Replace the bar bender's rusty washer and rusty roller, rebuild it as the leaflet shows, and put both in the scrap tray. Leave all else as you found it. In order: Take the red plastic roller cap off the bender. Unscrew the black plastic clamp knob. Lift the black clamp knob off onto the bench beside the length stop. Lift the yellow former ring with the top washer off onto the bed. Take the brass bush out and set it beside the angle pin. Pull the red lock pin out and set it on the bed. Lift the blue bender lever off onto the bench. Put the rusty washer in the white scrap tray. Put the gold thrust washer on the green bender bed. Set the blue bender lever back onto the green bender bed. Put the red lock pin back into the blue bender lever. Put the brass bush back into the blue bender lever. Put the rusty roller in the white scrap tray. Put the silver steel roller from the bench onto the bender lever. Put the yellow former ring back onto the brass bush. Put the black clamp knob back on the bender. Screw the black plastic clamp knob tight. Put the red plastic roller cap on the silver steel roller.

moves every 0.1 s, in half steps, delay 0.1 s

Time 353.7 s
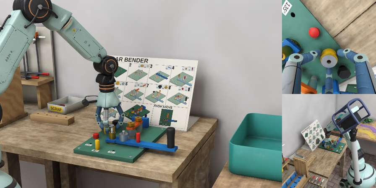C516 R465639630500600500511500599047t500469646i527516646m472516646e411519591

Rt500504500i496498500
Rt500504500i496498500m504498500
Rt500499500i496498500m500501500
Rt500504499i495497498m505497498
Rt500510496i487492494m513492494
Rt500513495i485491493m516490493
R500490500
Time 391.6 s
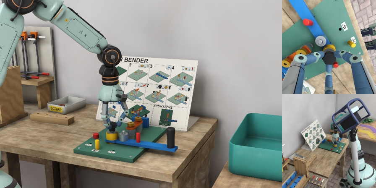C516 R471625604500600500400500494030t500478647i519511647m478512647e405511578

Rt500501499i498499499m502499499
Rt500507497i489494495m510494496
Rt500511494i483490492m516491493
R500500500500518500500t500514493i481489490m518490491
R500500500500548500500t500514493i481489490m519490491
R500500500500574500500
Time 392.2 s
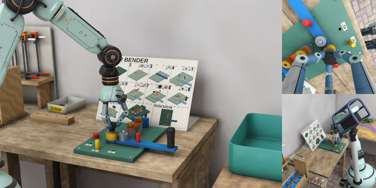C516 R471625604500600500400500499026t500481646i518510646m480512646e405511578

R500500500500592500500m518489491
R500500500500600500500t500515493i478489488m519488490
R500500500500602498500t500517491i476488486m521486488
R502500500500602498500t500519490i473487484m523484486
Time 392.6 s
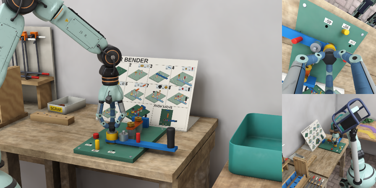C516 R471626604500600500420500560026t500481646i519510646m481512646e405511578

R502500502500604500500
R502500502500602500500t500519490i472486483
R502500500500604498500
R504498500500602498500
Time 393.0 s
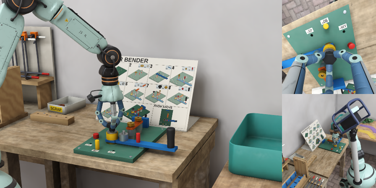C516 R471626604500600500485500599025t500481646i519509646m481512646e405511578

R504500500502604498500
R504500500502604498500
R504498500500602498500
R506500500500604500500i471488483m521483486
